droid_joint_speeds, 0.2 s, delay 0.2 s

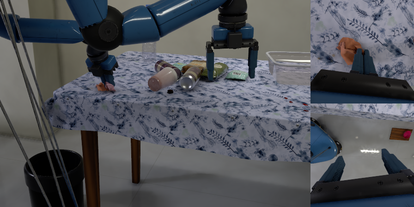R joints 10 15 99 3 -109 111, 531 -286 907, 10 3 -99, 86 -50 7, 94. L joints -25 -18 106 -24 -75 -115, 377 176 771, 37 27 -89, 59 -81 0, 6. Torso joints 711. Camera -62 -963 1145, 45 82 -34, 88 -48 1

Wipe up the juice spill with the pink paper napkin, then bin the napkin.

[0.00, 0.00, 0.00, 0.00, 0.00, 0.00, 0.00, 0.01, 0.00, 0.00, 0.00, 0.00, -0.01, 0.98, 0.000]
